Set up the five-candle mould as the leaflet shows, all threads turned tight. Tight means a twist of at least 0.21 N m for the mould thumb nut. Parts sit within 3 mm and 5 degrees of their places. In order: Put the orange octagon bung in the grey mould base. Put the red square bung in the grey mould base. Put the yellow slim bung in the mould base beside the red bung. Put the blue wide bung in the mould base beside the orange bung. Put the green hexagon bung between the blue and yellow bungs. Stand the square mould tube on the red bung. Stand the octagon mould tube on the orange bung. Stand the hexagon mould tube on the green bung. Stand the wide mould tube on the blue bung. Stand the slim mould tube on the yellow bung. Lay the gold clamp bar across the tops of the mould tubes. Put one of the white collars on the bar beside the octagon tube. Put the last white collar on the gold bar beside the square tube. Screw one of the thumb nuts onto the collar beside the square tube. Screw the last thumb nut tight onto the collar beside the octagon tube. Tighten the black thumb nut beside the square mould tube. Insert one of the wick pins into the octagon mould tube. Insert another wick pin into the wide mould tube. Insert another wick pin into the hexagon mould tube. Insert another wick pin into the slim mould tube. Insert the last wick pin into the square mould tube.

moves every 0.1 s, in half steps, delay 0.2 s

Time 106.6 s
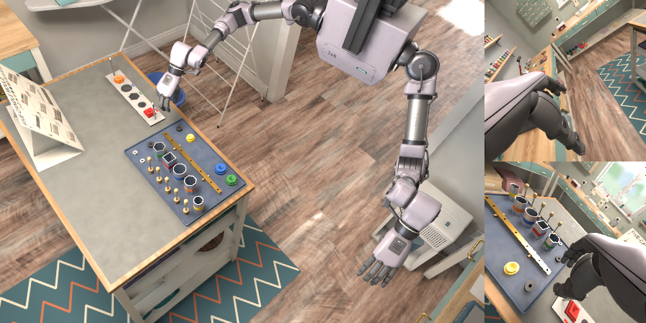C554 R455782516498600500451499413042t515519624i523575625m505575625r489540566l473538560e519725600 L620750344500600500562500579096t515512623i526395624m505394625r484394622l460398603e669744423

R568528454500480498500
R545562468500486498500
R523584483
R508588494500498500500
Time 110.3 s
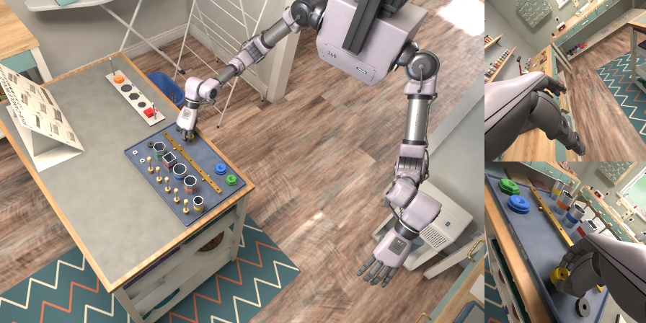C554 R473815503500600500468500405024t515526624i522565625m505566626r489540560l473538555e539755580 L620750344500600500562500579096t515512623i526395624m505394625r484394622l460398603e669744423

R500472500i499489497m500487495l500501498
R498442500t503522494l500501498
R498416500t503522493r500501499
R500400500t503523493r500502499l500501499
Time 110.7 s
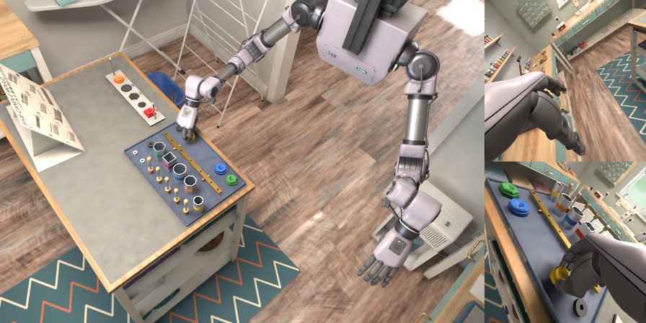C554 R473810503500600500468500405024t515526624i522564625m505566626r488541557l473538553e539755582 L620750344500600500562500579096t515512623i526395624m505394625r484394622l460398603e669744423

R496392504502502500500t503524492i499488496m500486494
R488398508500506500500i499487496m500485494l500501499
R469424523500518498500t503524492
R451452538500530498500
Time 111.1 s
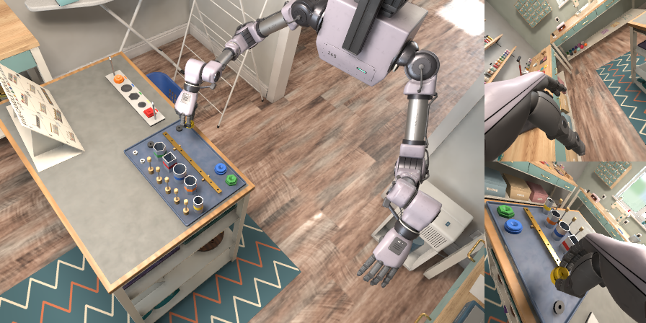C554 R473789504499600500467500406024t515527624i522565626m505566626r488543556l472539551e530745591 L620750344500600500562500579096t515512623i526395624m505394625r484394622l460398603e669744423

R441478542500536500500
R439494544500538500500
R440502546500538500500
R442500546500536502500
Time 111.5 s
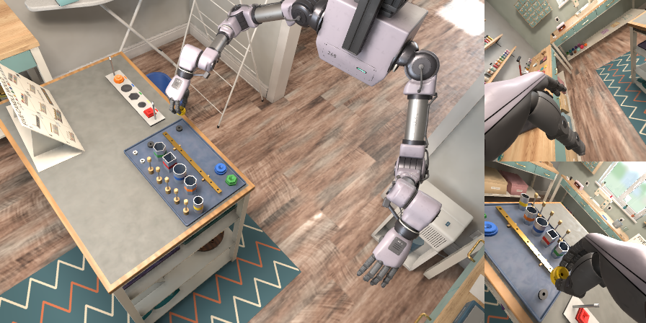C554 R462780512500600500446500416023t515527624i522565626m505566626r488543556l472540551e521729599 L620750344500600500562500579096t515512623i526395624m505394625r484394622l460398603e669744423

R441500544500536502500
R440500546500538500500
R439500544500536500500
R440500546500536502500
